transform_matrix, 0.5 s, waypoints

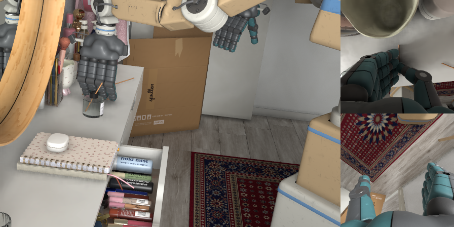R 662 -241 93, 0 0 -100, 0 100 0, 156, tips 0 -96 181, 43 93 184, 14 93 184, -14 93 184, -43 93 184. L 591 483 27, -3 4 -100, 56 -83 -5, 0, tips 0 9 178, 43 -6 182, 14 -6 182, -14 -6 182, -43 -6 182. Camera -623 1373 605, 66 -65 -39, -67 -74 11
right matrix: -1.000 0.000 -0.003 0.662 0.000 1.000 -0.003 -0.241 0.003 -0.003 -1.000 0.093; gripper: 0.156; thumb: 0.000 -0.096 0.181; index: 0.043 0.093 0.184; middle: 0.014 0.093 0.184; ring: -0.014 0.093 0.184; little: -0.043 0.093 0.184
left matrix: 0.828 0.559 -0.030 0.591 0.560 -0.827 0.042 0.483 -0.002 -0.051 -0.999 0.027; gripper: 0.000; thumb: 0.000 0.009 0.178; index: 0.043 -0.006 0.182; middle: 0.014 -0.006 0.182; ring: -0.014 -0.006 0.182; little: -0.043 -0.006 0.182

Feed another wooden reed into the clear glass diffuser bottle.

left matrix: 0.861 0.508 -0.030 0.593 0.508 -0.860 0.042 0.481 -0.005 -0.051 -0.999 0.023; thumb: 0.000 0.012 0.179; index: 0.043 -0.007 0.183; middle: 0.014 -0.008 0.183; ring: -0.014 -0.008 0.183; little: -0.043 -0.007 0.183
